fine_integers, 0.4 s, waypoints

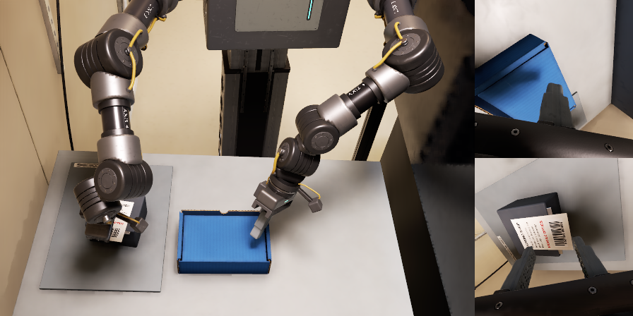R 562 -424 144, -36 -5 -93, 91 -22 -34, 56. L 598 -88 129, 34 -40 -85, 62 -59 53, 0. Base. Camera 1265 -253 1191, -64 10 -76, 9 99 5
56249,-42435,14374,-22712,-18263,4769,5593,59809,-8827,12883,23989,10085,2264,0,0,0,0

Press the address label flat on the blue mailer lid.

56113,-42561,12648,-22568,-18474,4799,5593,59736,-8836,12917,23984,10094,2267,120,2,0,0
